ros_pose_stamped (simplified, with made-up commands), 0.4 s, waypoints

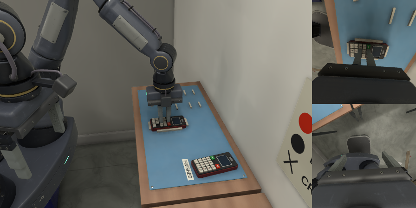R 285 -120 218, 0 0 -100, 0 -100 0, 110. L 466 238 30, 0 0 -100, 96 29 0, 14. Base. Camera 559 -406 533, -15 81 -56, 99 17 -3
right_pose: {position: {x: 0.2847, y: -0.1198, z: 0.2177}, orientation: {x: 1.000, y: 0.000, z: -0.001, w: 0.000}}
right_gripper: {position: 0.1100}
left_pose: {position: {x: 0.4662, y: 0.2378, z: 0.0304}, orientation: {x: 0.596, y: 0.803, z: 0.001, w: 0.002}}
left_gripper: {position: 0.0141}
base: {forward: 0.0000, left: 0.0000, turn_left: 0.000}

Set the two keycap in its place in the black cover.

left_pose: {position: {x: 0.4697, y: 0.2385, z: 0.0347}, orientation: {x: 0.596, y: 0.803, z: 0.004, w: 0.004}}
left_gripper: {position: 0.0142}
